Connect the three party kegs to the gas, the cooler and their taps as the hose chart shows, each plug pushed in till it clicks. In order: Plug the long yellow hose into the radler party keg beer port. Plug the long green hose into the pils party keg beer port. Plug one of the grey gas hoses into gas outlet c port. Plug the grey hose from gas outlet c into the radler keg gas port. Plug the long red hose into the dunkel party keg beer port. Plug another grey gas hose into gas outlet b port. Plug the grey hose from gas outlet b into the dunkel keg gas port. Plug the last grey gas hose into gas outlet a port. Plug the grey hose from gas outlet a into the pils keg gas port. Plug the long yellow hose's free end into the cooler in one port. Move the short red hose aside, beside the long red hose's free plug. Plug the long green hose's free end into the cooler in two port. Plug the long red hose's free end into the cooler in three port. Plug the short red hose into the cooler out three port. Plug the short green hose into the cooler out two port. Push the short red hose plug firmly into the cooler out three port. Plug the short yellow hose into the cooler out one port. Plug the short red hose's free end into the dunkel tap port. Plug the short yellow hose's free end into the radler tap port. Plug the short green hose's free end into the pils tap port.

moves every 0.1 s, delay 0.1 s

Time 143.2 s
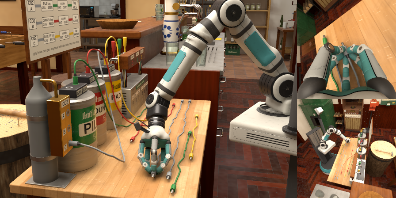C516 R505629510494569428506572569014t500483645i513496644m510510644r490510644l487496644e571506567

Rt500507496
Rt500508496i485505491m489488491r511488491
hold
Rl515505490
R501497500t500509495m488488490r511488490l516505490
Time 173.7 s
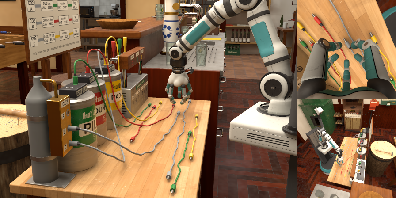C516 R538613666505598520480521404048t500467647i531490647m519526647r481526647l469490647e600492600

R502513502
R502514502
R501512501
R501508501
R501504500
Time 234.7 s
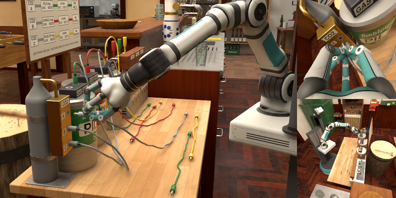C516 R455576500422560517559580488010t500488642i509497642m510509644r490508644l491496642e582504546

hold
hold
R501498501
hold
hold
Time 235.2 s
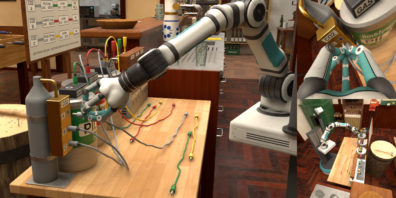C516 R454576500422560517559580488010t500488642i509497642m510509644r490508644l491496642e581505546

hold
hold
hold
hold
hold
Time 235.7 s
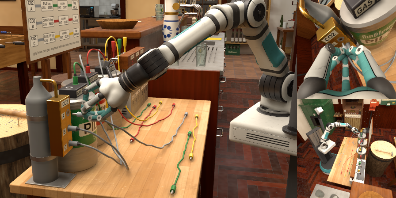C516 R454576500422560517559580488010t500488642i509497642m510509644r490508644l491496642e581505546

hold
R496498501499501500500
R491498502498502500500
R492498502498502500500
R495499502
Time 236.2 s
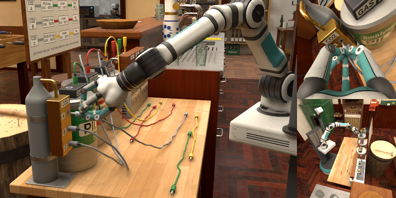C516 R452576500422561517559580486010t500488642i509497642m510509644r490508644l491496642e580506545

R497499502
R498499501
R498498501t500506497
R497499502i488504493
R497499502m488488490
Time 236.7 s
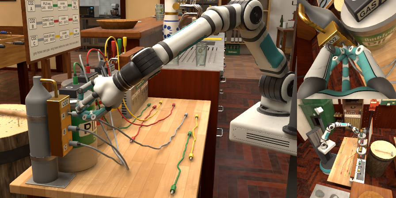C516 R450576500423561517559579485010t500488642i509497642m510509644r490509644l491496642e579507545

Rr513488490
Rt500506496i488504492
Rl512504492
hold
hold
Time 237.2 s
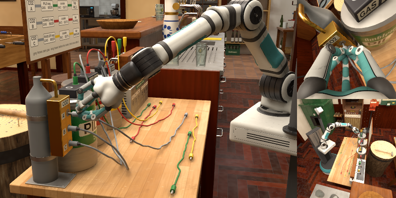C516 R450576500423561517559579485010t500488642i509497642m510509644r490509644l491497642e579507545

hold
hold
hold
hold
hold
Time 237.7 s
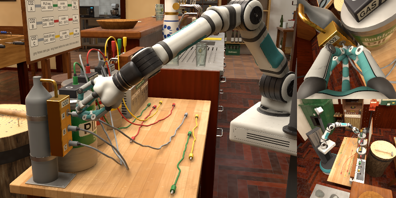C516 R450576500423561517559579485010t500488642i509497642m510509644r490509644l491497642e579507545

hold
hold
R500499501
R503499500
R504498500t500506497
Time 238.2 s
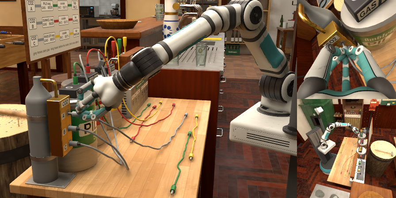C516 R450576500423561517559579485010t500488642i509497642m510509644r490509644l491497642e579507545

R503496500l512505492
hold
R500498501t500507496
R499499501m487488489r513488489l513505492
R498499502
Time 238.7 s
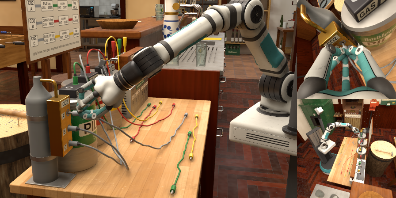C516 R451575500422561517559580485009t500488643i509497642m510508644r490508644l491496642e579506545

R498499501
R498499501i487504492
R498499501
hold
Rr513487489
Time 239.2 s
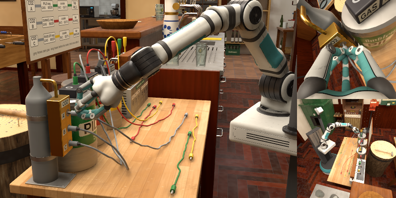C516 R449575501422561518559580485009t500488643i509497642m510509644r490509644l491497643e578507545

hold
hold
R496500502t500509494i484505488m485485486r515485486l516506488
R492500503500500501500t500514491i479507484m482480481r519480481l521508483
R489500503501500502500i478507483m481479480r519479480l522508483
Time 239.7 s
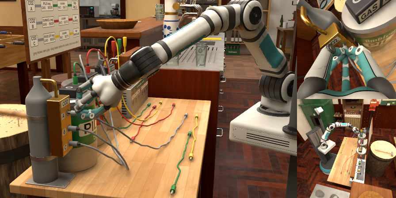C516 R449575501422561518559579485009t500488643i509497642m510509644r490509644l491497643e578507545

R489501503501499503500l522508482
R488500504t500513491r519478479
R486500505m481478479l522507482
R485499505499500499500
R485498505499500497500
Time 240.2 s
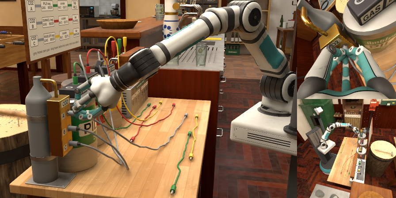C516 R447576501421559518557581486009t500491642i509498642m510510645r490509645l492498642e577509545

R485497505499500497500
R486497505499500498500t500512492i477506483
R490499504499500501500l522506483
R498500502500499504500
R501501501501499505500
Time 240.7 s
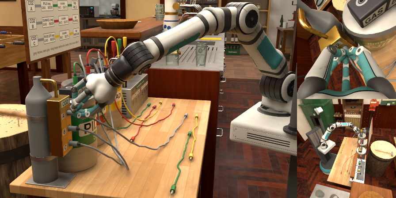C516 R446575501426565517563576484009t500491642i509499643m510510645r490510645l492498642e575510545

R504501501501500504500i477506482r520477478l523506482
R503500501l523507482
Rt500513491
Rm481479479
hold
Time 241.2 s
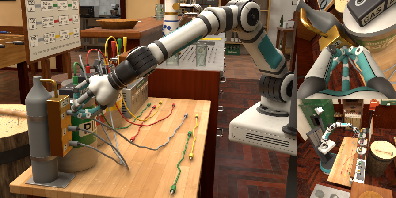C516 R447575501422561517559579485007t500490642i509497643m510508645r490508645l492497643e577508545

hold
hold
hold
hold
Rt500508494i484505488m485485486r515485485l516506488
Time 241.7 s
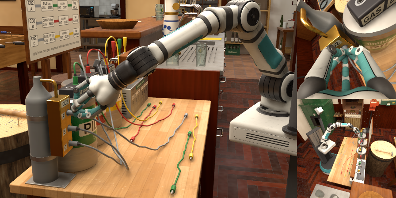C516 R447575501422561517559579485007t500490642i508497643m510508645r490508645l492497643e577508545

Rt500495500i501500498m496500496r504500496l499500498
Rt500485503i515495503m505512501r495512501l485496503
Rt500485504i517495504m506514502r494514502l483495504
R503498500m506515503r494515503
Rm504508502r496508502
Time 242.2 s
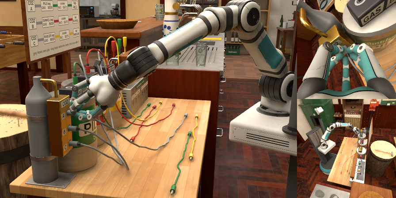C516 R447575501422561517559579485026t500478645i518494645m513516645r487516645l482494645e577508545

Rm501502501r499502501
Rm500499500r500499500
hold
R502499500t500498500i502499500m501500500r500500499l498500500
R506496499t500495500i505498500m503503500r498503500l495499500
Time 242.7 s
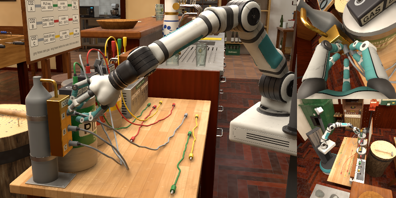C516 R447575501422561517559579485039t500473647i525492647m516523647r484522647l475492646e577508545

R511491498t500495500i505498500m503504500r497504500l495498500
R518485497t500496500i504499500
R524481496l498499500
R528477494
R530477495
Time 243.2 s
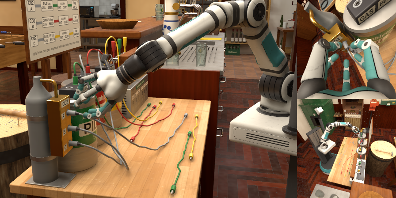C516 R454570500422561517559580485048t500468647i530490647m519526647r481526647l470490647e583503547

R527483500504496501500
R521490506508491501500
R518495511510487501500
R517497513512486502500
R516499515512485502500
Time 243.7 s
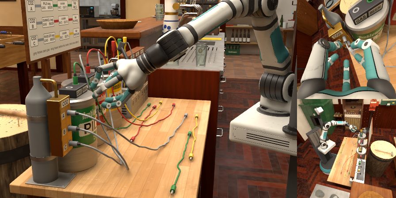C516 R467562500419558514558581500049t500467647i531490647m519526647r481526647l469490646e594495553

R514501515512485501500
R512501517512485501500
R512502518512485502500
R512503518512485502500
R512503518512485501500
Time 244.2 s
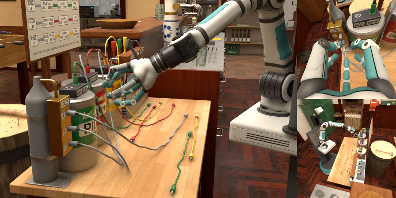C516 R474563509415553503550579534049t500467647i531490647m519526647r481526647l469490646e604490562

R511503519512485501500
R511503520512485501500
R511503520512484500500
R510503520511484500500
R510504521511485500500
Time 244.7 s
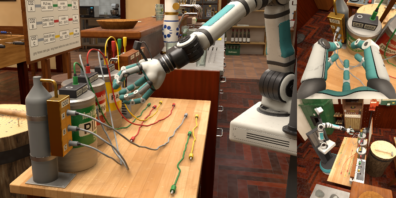C516 R480565518415552490534568564049t500467647i531490647m519526647r481526647l469490646e612487570

R511505521511485500500
R511505522511484500500
R510506522511484501500
R510507522511484502500
R511509523511484501500
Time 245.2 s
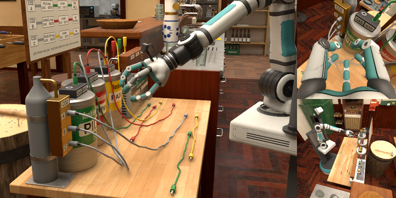C516 R485568529420555476512553584049t500467647i531490647m519526647r481526647l469490646e620486576

R511510524510484502500
R511512524510484502500
R511512523510484503500
R512512524510483503500
R512512524509483504500
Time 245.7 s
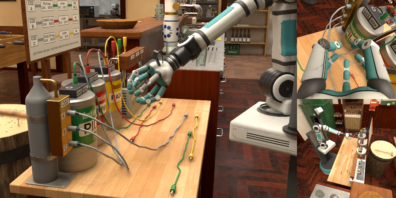C516 R491574541427558464482535592049t500467647i531490647m519526647r481526647l469490646e623485578

R512512524509484504500
R512512525510484503500
R512511525510484502500
R513511525510484502500
R514510525510483502500
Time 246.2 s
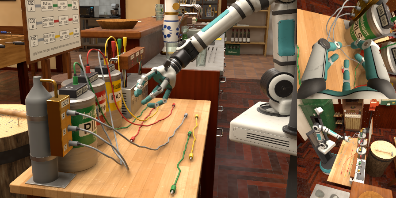C516 R498580554436561453452517586049t500467647i531490647m519526647r481526647l469490646e622485578

R514509526510483502500
R513509526510483502500
R513509526510484502500
R514509526510484502500
R514509526510483502500
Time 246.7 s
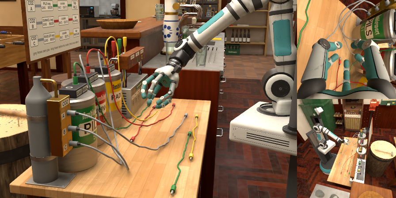C516 R505586567449568447427499568049t500467647i531490647m519526647r481526647l469490646e618486580

R514509526510483501500
R514508527509483501500
R514508527509483501500
R514508527510483502500
R514508527510484502500
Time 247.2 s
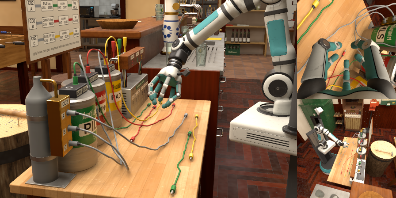C516 R513591581465576445410487540049t500467647i531490647m519526647r481526647l469490646e613486583

R515507527510484501500
R514507528510483501500
R514508528510483501500
R514507527509483501500
R515507527509483501500
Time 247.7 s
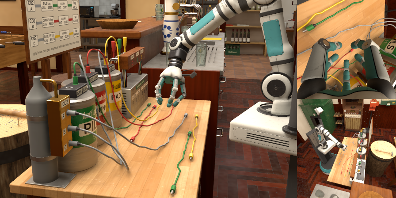C516 R521596597478585451402479507049t500467647i531490647m519526647r481526647l469490646e609487587

R514507528510483501500
R514507528510483501500
R514507528510483501500
R514507528510483501500
R513506527509483501500
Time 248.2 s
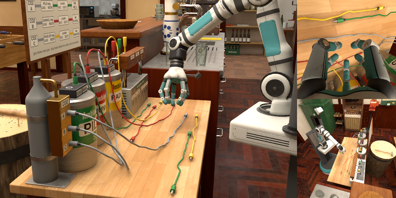C516 R528601612491592462406479472049t500467647i531490647m519526647r481526647l469490646e607488590

R513506527509483501500
R513507528510483501500
R513507528510483500500
R512506525509484500500
R507503515505490500500
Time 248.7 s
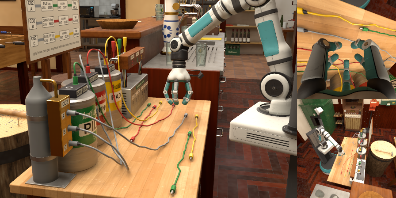C516 R535605627499597476421485441049t500467647i531490647m519526647r481526647l469490646e606489593

R503500505502496500500
hold
hold
hold
hold
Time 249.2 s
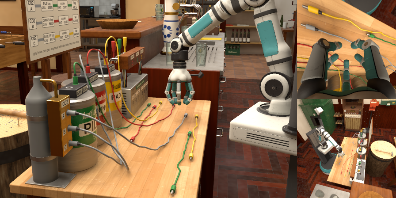C516 R537606632501598481427488433049t500467647i531490647m519526647r481526647l469490646e605489593

R506503511504493500500
R511506523507486501500
R512507527508483501500
R512506527509483500500
R511507526510482500500
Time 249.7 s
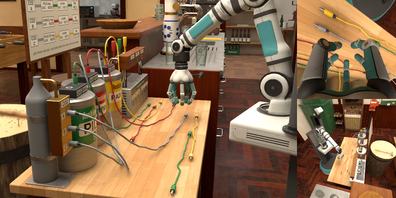C516 R540608640503599489439493421049t500467647i531490647m519526647r481526647l469490646e605489594

R511508526509483500500
R510508524508484500500
R509507520508486500500
R507506516507488501500
R506506513505491501500
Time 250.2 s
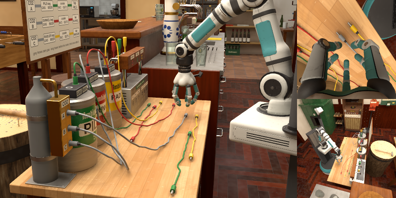C516 R545613653504600506467507406049t500467647i531490647m519526647r481526647l469490646e605490596

R504510508503495500500
R502514504
R501512502
R502508500
R502504500
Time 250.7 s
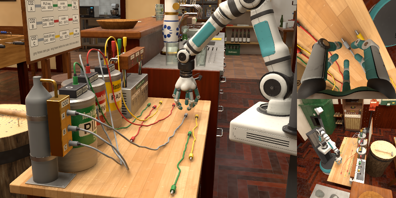C516 R546619658503599511475511404049t500467647i531490647m519526647r481526647l469490646e603491599

R501501500
hold
hold
hold
hold
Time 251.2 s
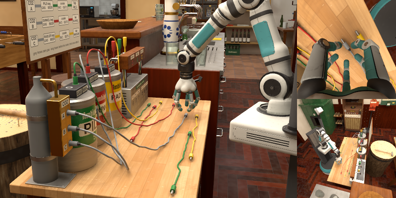C516 R547620658503599511475511404049t500467647i531490647m519526647r481526647l469490646e602491599

R502509499
R502519499
R501520500
R501515500
R501511500
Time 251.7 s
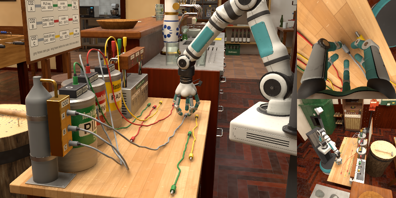C516 R547626657503599511475511404049t500467647i531490647m519526647r481526647l469490646e600493602

R501507500
R501504500
Rt500502500i498501500m499498500r501498500l501501500
R501502499t500505500i495502500m497495500r503496500l505502500
Rt500509500i492503500m495493500r505493500l508503500
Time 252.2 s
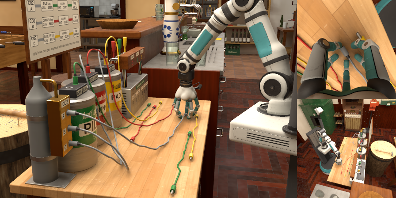C516 R547629658503599512475512404049t500467646i530490647m519526647r481526647l469490646e598494603

R501502499500500500500t500511500i495501500m497496500r503496500l510503500
Rt500506500i495501500m496496500r504495500l505502500
R501504498500500500500t500507499i495501500m497496500r503496500l504501500
R502504498501500499500t500505498i495502498m497495498r503496498l504501498
R502504497501500499500t500507497i493502497m496494497r504494497l506502497
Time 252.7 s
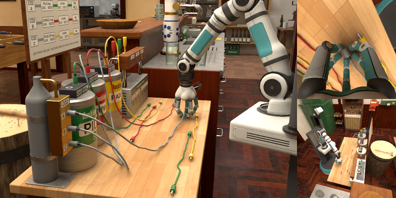C516 R547629658503599513475514404032t500474647i522492647m514519647r486519647l478493647e598494603

R501504497501500500500i495502497r504495497l506502497
Rt500506498
hold
hold
R502503498506500497500t500506498i501500501m498499499r502498499l499500501
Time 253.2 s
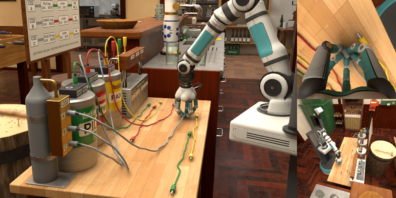C516 R547629658504599517475517405026t500475647i516495644m512515645r488516645l485495644e598494602

R501503496513500495500t500505498m499499499r501499499
R500502495515500496500i502499501m499500500r501499500l498499501
R501500496516500496500t500503499r500501500l498499501
R501500497517500496500i502499501m500502501r500502501
R501501497517501495500
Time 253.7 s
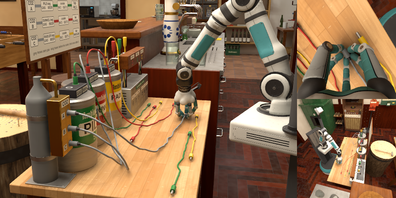C516 R547630657510592537477538411025t500476647i518494645m512515645r488515645l483494645e595493598

R500501497517501495500
R500501497518500496500l499500500
R501501498518500496500
R501502498516500496500r500502501
R501502499511500497500m500502501
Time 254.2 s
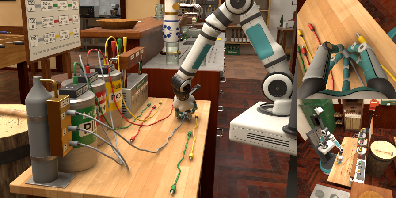C516 R546629655517575564480566428025t500476647i519494645m512515645r488515645l482494645e587496594

Rt500503499
hold
Rr500502501
hold
Rt500503498i496501498m497499499r502499499l504501498
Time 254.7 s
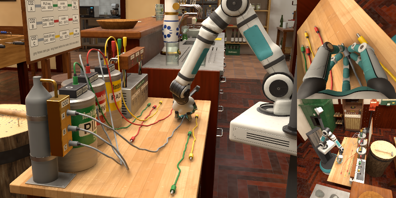C516 R546628655519569570482573434022t500479646i519494645m512514645r488514645l482494645e584498593

Rt500508496i489504494m493493495r507493495l511503494
Rt500513493i483506490m489488491r511488491l517506490
Rm490489492r510489492
Rt500507497
hold
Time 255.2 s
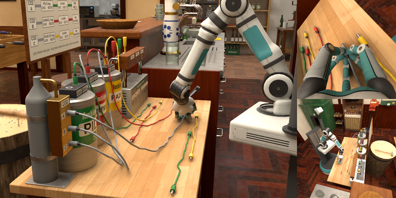C516 R546629655519568570482573434011t500486642i512496642m510510643r491510642l488496642e583498594

Rt500505497
Rm490491492
R501497500
R501494500i490504494l511505493
R501489501
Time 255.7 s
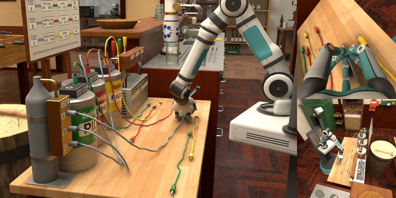C516 R546629655519568571482573434011t500486643i512496642m509510643r491510642l488496642e583498594

R501482501
R501477500
R501475500
R501479500
R501489500l511506493
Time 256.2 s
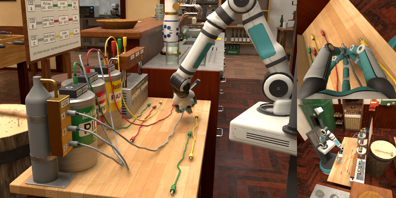C516 R546619655519568571482573434011t500486642i512496642m509510643r491510642l488496642e591494591

Rt500505498r510491493
R501499501
Rr510491492
Ri490505493
Rm489491491
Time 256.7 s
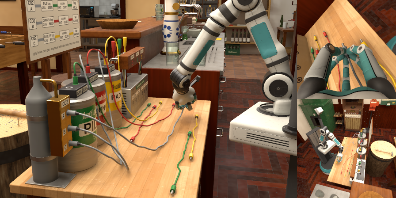C516 R546616655519568571482573434011t500486643i512496642m510510643r491510643l488496643e593493590

R500499499
R493492491499502503500
R484483480497506507500
R477476471496509510500t500508496i488504493m490490492r509490492l513504492
R472472466495511512500
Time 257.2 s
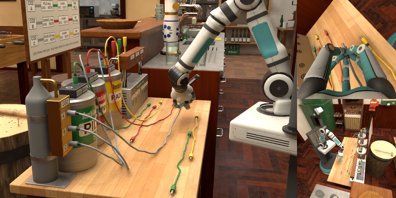C516 R543613651519570569476571434011t500486643i512496642m509510643r491510643l488496643e594492588

R471470464494511512500
R471469463494511512500
R472469463494511512500
R472469463493511513500
R472469464493511513500
